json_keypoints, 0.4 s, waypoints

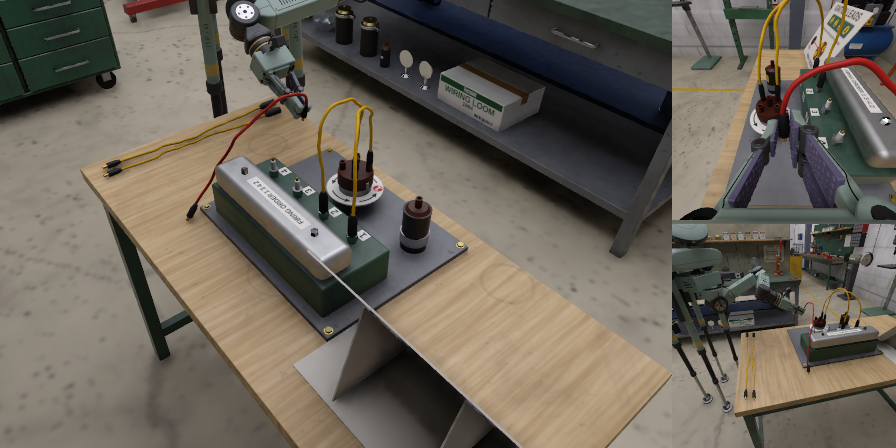R 756 82 212, 76 42 -50, 49 -87 0, 14. Base. Camera 1867 -32 864, -73 13 -67, 17 99 1
{"arm": {"points": [665.7, 30.8, 271.8, 748.1, 96.5, 211.9, 764.6, 67.1, 212.0]}, "base": [0.0, 0.0, 0.000]}

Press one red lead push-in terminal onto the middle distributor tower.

{"arm": {"points": [736.3, 108.4, 252.3, 831.3, 173.1, 216.6, 841.2, 155.6, 216.8]}, "base": [0.0, 0.2, 0.000]}
